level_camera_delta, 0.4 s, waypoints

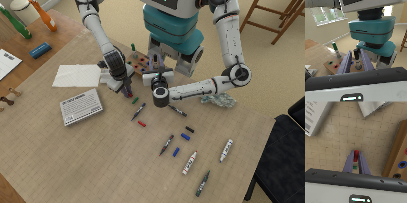R -174 715 392, 0 100 0, 57 0 82, 16. L -27 606 523, -9 25 96, 100 0 9, 32. Camera 1598, -6 90 43, 100 7 0

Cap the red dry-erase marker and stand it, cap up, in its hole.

R506468499499509493484 L506474471496497493500
